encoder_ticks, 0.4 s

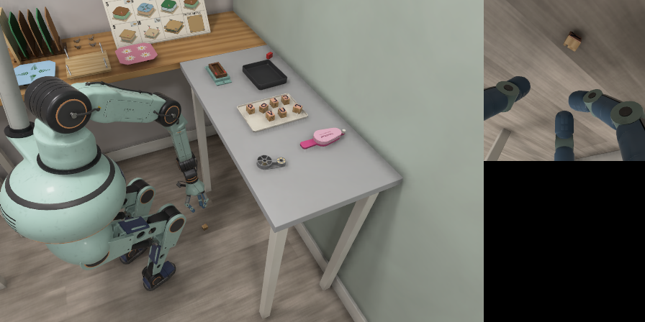R joints -5 105 58 -64 23 78, 332 -40 180, -6 -33 -94, 99 -17 0, 31, tips 0 -43 147, 12 7 147, -11 7 147. Torso joints 118. Base. Camera -209 -803 1469, 51 46 -73, 68 -73 1
1990,3246,2704,1320,2304,2934,31,0,-43,147,12,7,147,-11,7,147,118,0,0,2048

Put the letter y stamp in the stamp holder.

1990,3214,2748,1263,2295,2993,30,0,-44,147,12,7,147,-12,7,147,78,0,0,2048
